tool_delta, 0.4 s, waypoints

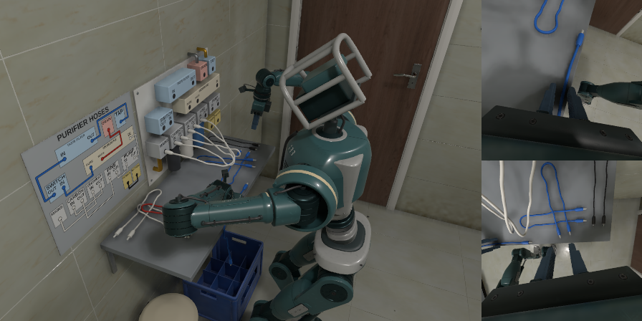R 67 710 1333, -16 99 5, 22 -1 98, 28. L -27 907 1052, 16 79 59, 96 1 -27, 23. Base. Camera 1763, 1 56 83, 100 -1 0

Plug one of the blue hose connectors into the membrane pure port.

R500501500500500500500 L497499504501498499477 B500500500
